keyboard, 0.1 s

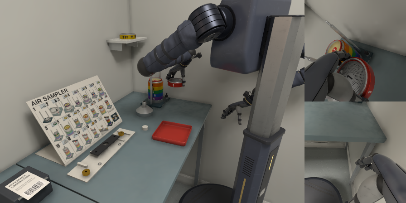R 477 585 1066, -25 93 -28, -59 8 80, 96, tips 15 -12 123, 21 106 124, 4 106 125, -13 107 122, -28 104 102. L 164 391 1207, 3 100 -4, 56 -5 -82, 96, tips 16 -1 125, 21 -114 117, 4 -116 119, -13 -114 117, -28 -112 97. Camera 572, 0 40 92, 100 1 0

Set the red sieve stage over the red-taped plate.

L> a15 r15 w12 x11
